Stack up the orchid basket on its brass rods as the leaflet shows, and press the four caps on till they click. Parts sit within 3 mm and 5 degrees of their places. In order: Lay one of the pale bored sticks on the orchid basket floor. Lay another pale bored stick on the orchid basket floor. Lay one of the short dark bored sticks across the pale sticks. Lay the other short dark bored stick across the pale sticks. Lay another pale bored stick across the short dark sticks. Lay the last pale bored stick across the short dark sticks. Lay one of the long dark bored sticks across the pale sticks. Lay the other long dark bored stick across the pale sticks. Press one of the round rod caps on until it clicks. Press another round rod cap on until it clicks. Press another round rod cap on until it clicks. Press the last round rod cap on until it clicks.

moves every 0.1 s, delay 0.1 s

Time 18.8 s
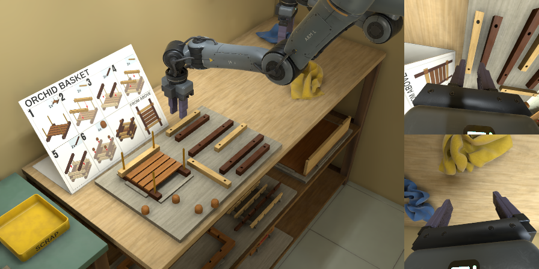C539 R576701639500600500459500409094e638658575 L478724546500600499577499436030e549647499

L504509506
hold
hold
L500508499
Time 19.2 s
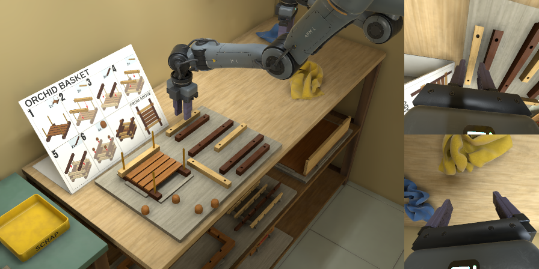C539 R576701639500600500459500409094e638658575 L480728550500600500577500436030e549645502

L500515499
L500516499
L500514500
L500508500
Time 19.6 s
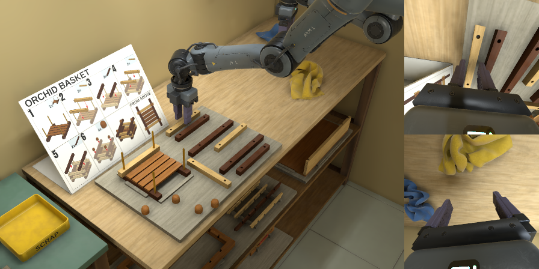C539 R576701639500600500459500409094e638658575 L480733550500600500577500436030e548644504

hold
hold
L500500499500500500470
hold
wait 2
